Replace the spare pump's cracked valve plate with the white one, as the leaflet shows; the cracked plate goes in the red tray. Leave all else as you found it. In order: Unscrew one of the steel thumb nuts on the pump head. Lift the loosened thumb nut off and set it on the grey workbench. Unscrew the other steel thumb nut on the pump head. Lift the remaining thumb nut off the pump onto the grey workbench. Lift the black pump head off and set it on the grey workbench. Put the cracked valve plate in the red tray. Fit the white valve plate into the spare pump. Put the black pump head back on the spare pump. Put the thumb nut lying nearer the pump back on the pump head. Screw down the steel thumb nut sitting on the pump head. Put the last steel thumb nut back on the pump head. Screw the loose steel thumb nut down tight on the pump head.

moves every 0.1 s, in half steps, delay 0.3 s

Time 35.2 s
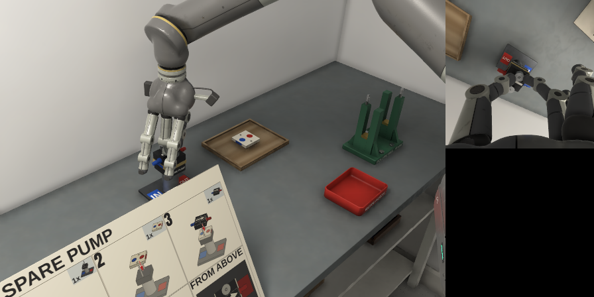C535 R474663484500600500450500413016t500478675i530607670m500518678r470606670e554548446

R500500500500602500500i500509492r500511492
R500500500500604500500r500507494
R500500500500606500500i500505496r500504497
R500500500500606500500r500501499
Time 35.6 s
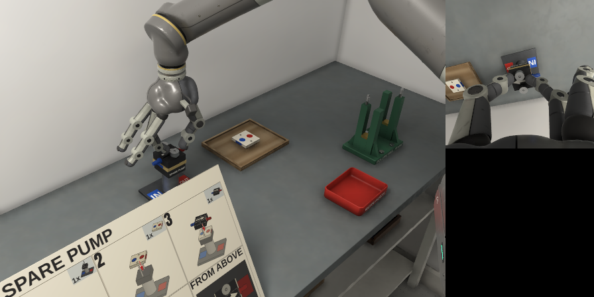C535 R474663484500600500403500474022t500476675i530616664m500522678r470619662e550547442

R501500501500606500500i500505496r500504496
R500500503500608500500r500503497
R500500500500608500500i500502498r500503497
R501500499500606500500i500502498
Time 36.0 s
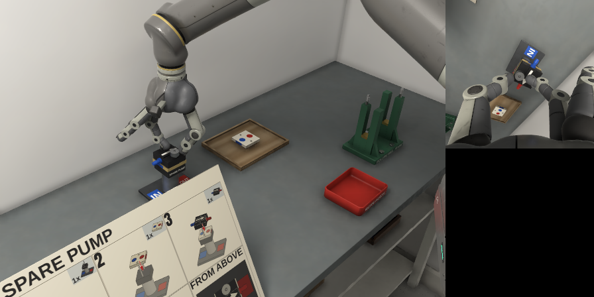C535 R474663484500600500415500553023t500476675i530622660m500522678r470622659e546546436

R501500501500606500500
R501500501500608500500i500503497e486502479
R501500499500608500500
R501500499500608500500
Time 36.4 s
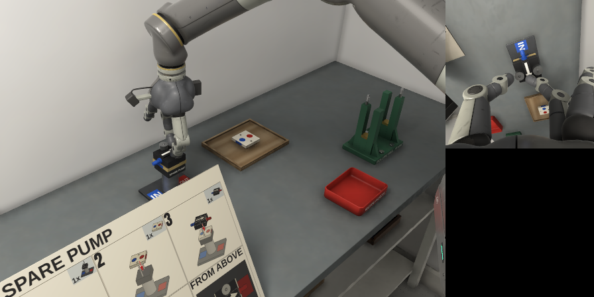C535 R474663484500600500483500599023t500476675i530622659m500522678r470622659e542547430

R501500499500606500500
R501502499500606500500i500504496
R500504500500608500500
R500508500501608499500
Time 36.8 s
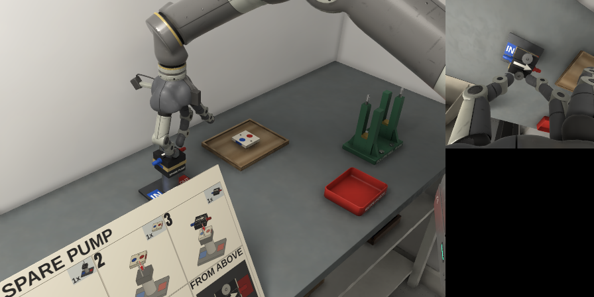C535 R475663484500600499562500579023t500476675i530622659m500522678r470622659e539548425

R501510499501606499500
R500506497501578501500
R500502500501534501500
hold
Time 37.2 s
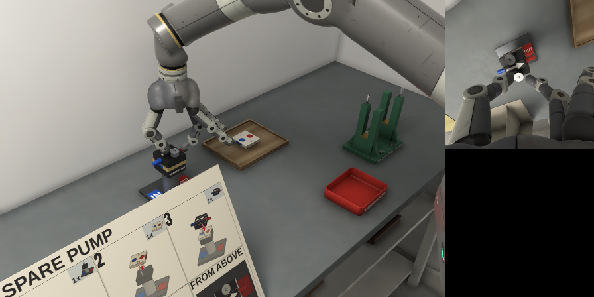C535 R475664484500600500600500507023t500476675i530622659m500522678r470622659e534551418

hold
Ri500502498r500503498
Rt500504500m500496500
hold
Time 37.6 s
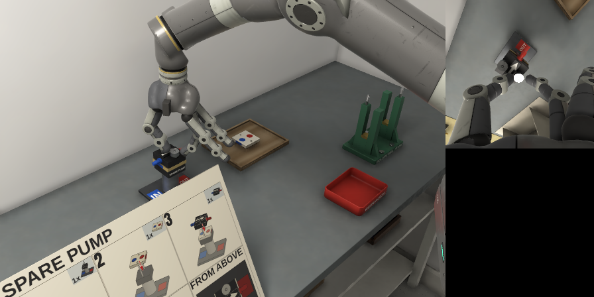C535 R475665484500600500598500481023t500476675i530622659m500522678r470622659e533552417

Ri500503497
Rt500499500m500496500
Rm500496500
Rt500501500m500500501
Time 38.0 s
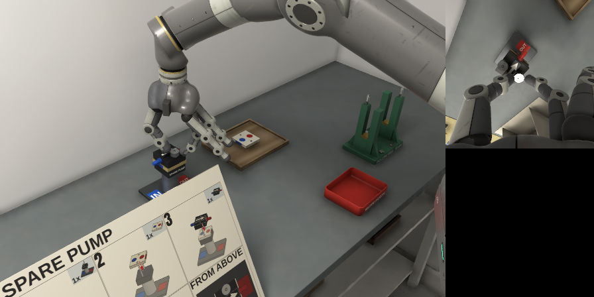C535 R475665484500600500598500482018t500478676i530621660m500519678r470624657e533552417

Rt500505499i500503497m500497499r500498502
Rt500508498i500499501m500493497r500493506
R500500500500470500500i500495504m500491496r500493506
R501500501500426500500t500508497i500493506m500490496r500492506
R501500501500400500500t500505499m500494498r500492506
R500502500500394500500i500497502r500492506
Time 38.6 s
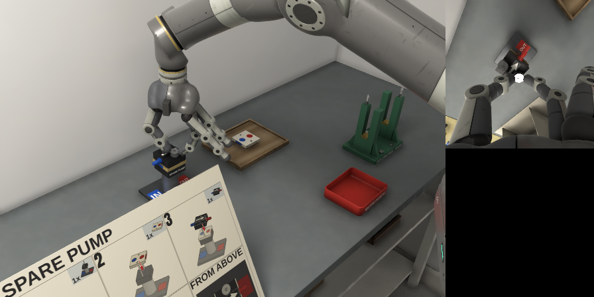C535 R475665484500600500599500485015t500479676i530619662m500517678r470621660e533551417

R500502500501392499500r500492505
R500502500501392499500r500494504
R500502500499392499500
R501502501499392499500
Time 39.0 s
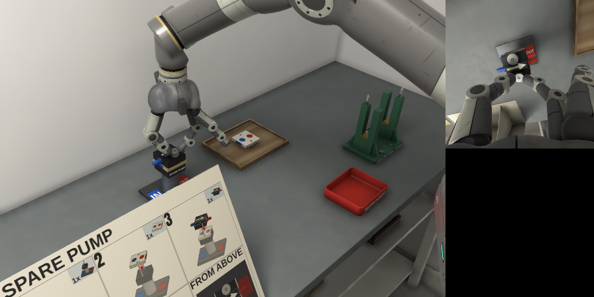C535 R475665484499600500582500557013t500480676i530610669m500516677r470612667e537549423

R500502500500392500500
R500502500500392500500e523496535
R500502500500394500500
R500502500500394500500
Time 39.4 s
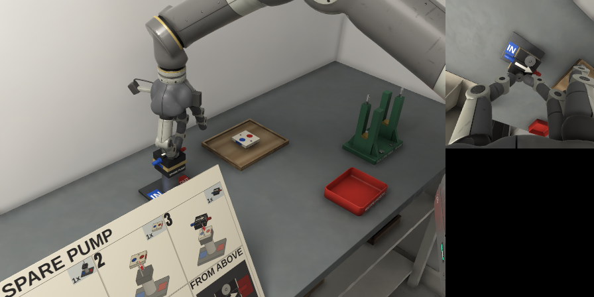C535 R474665484500600500512500599013t500480676i530609670m500516677r470607670e542547430

R500502500500392500500
R500502500499392499500
R500502500500392500500
R500502500500394500500
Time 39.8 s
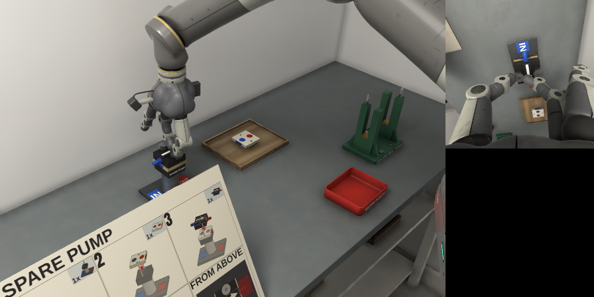C535 R474665484500600500435500576013t500480676i530609670m500517678r470607670e546547436

R501502499501394499500
R501504499501392499500
R501502499500394500500
R501502499500396500500
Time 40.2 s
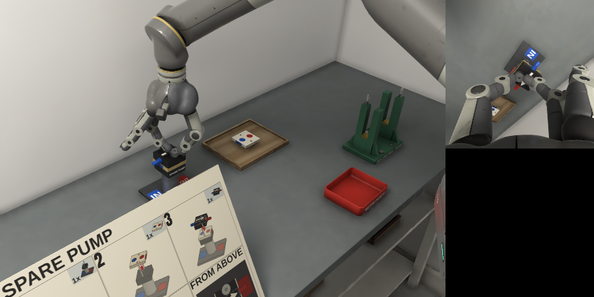C535 R474665484500600500400500503013t500481676i530609670m500517678r470607670e550548442

R501504499500398500500
R501504499500398500500
R501502499500398497500
R501504499500398497500
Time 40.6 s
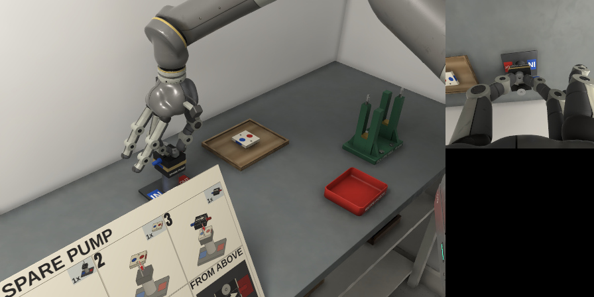C535 R474665484500600500430500429012t500481676i530609670m500517677r470607670e553549446

R501504499500414500500
R501502499500454500500
hold
R500504500500500500500
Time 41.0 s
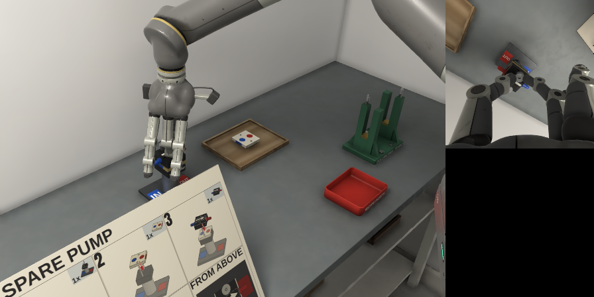C535 R474665484500600500499500400012t500481676i530609670m500516677r470607670e556550450

hold
hold
R501502499t500503499i500503498m500496499
R501500499500508500500t500501500i500501500m500499500
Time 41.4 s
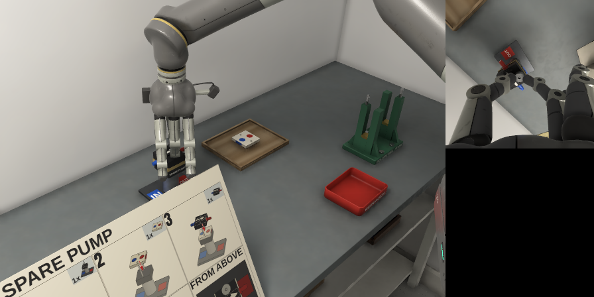C535 R474664484500600500512500401012t500481676i530609670m500516677r470607670e556550451

R500498500500546500500t500499500m500501500
R500496500499584499500t500497500m500503500e492496488
R499494499500600500500t500496500i500499501m500504500
R499494499500604500500t500496500i500500501
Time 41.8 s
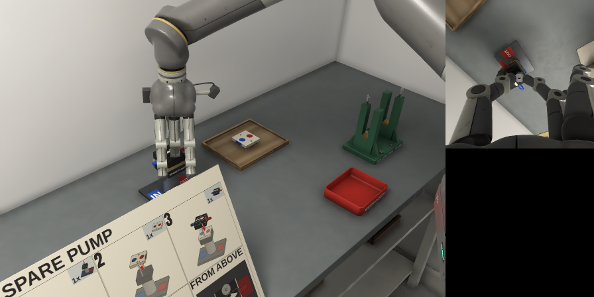C535 R474664484500600500505500400013t500480676i530609669m500517678r470607670e556550450

R500496500500604500500i500505496m500503500r500507496
R500498500500602500500t500498500i500509493m500502500r500512492
R499500501500602500500i500511492r500512491
R500500503500602500500m500501500
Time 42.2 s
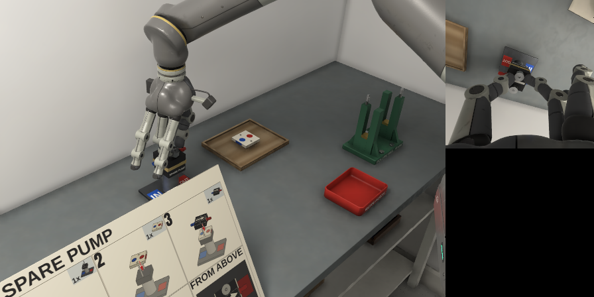C535 R474663483500600500434500425020t500477676i530609669m500520678r470607670e553548445

R500500500499604501500i500505496r500505496
R500498500499606501500i500507494r500505496
R501500501500608500500
R501500501500608500500r500505496
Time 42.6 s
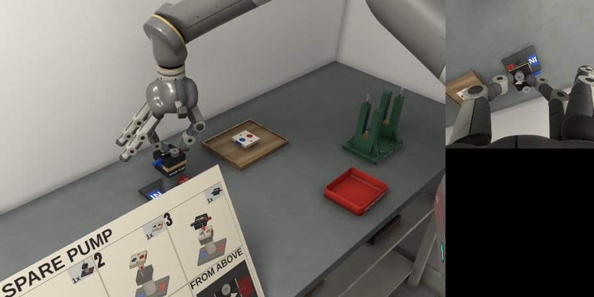C535 R474663484500600500400500494023t500475676i530619662m500522678r470618663e549547441

R500500500500606500500i500502498
R500500500500606500500e486500479
R500500500500608500500r500502498
R501500501500608500500i500502498
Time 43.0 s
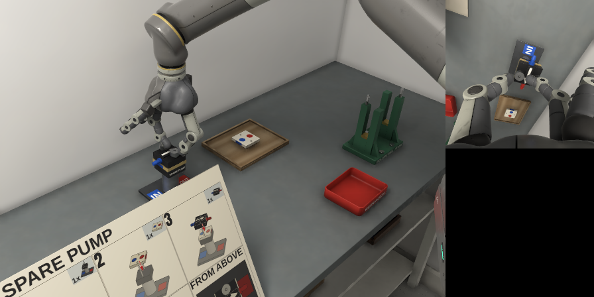C535 R474663484500600500429500570024t500475676i530624658m500522678r470623659e546546435

R501500499500606500500i500503497
R501500499500606500500r500503497
R501500499500608500500
R501500499500608500500
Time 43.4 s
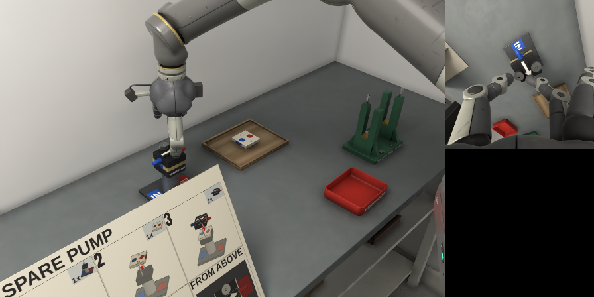C535 R474663484500600500504500600024t500475676i530622659m500522678r470622659e542547430

R501502499500606500500
R501504499500606500500
R500508500500608500500
R500510500501606499500
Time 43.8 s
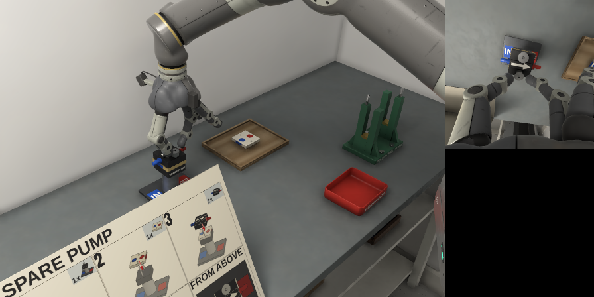C535 R475663484500600500577500564024t500475676i530622659m500522678r470622659e538548423

R500506500501578499500
R500502500500534500500
hold
hold
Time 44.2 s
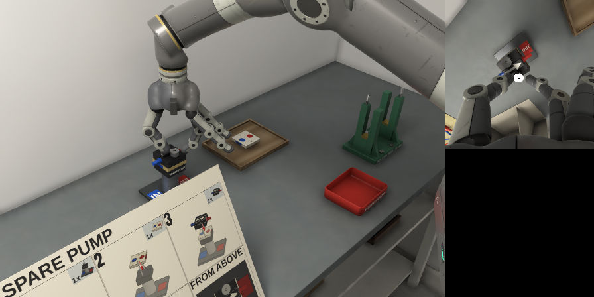C535 R475665484500600500599500490024t500475676i530622659m500522678r470622659e533552417

Rt500501500i500503498r500502498
Rt500505500m500496500
hold
Rt500501500m500496500r500503497
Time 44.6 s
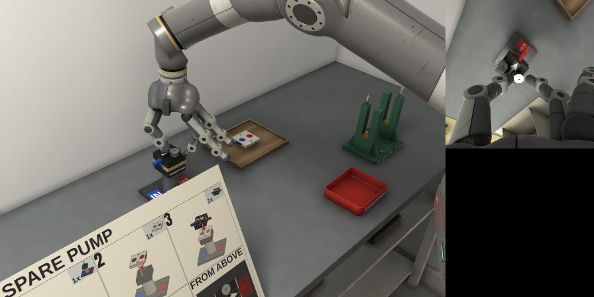C535 R475665484500600500598500482024t500475676i530622659m500522678r470622659e533552417

Rm500496500
Rt500502499m500501500
Rt500505499i500499501m500497499r500503497
Rt500509497i500493506m500493497r500499500
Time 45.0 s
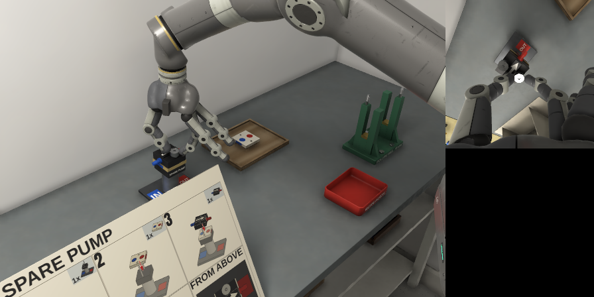C535 R475665484500600500598500482018t500477676i530624657m500518678r470621661e533552417

Rm500490496r500495504
R501500499500472500500i500492506r500493505
R501500501500426500500i500492506m500491497r500494504
R501500501500400500500i500492506r500497502e524484533
R500500500500392500500t500506499i500492505m500495499
